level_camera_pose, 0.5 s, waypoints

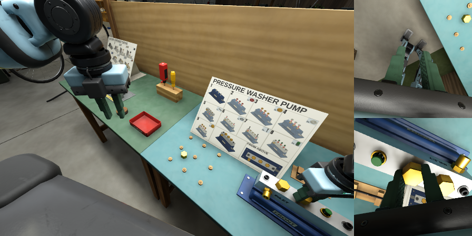R 357 411 121, 0 100 0, -100 0 4, 27. L -166 232 268, 0 100 -1, 100 0 9, 24. Base. Camera 546, 0 68 73, 100 0 0
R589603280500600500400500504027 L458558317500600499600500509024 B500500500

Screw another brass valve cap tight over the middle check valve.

R589603280500600500414500551014 L458558317500600499600500508024
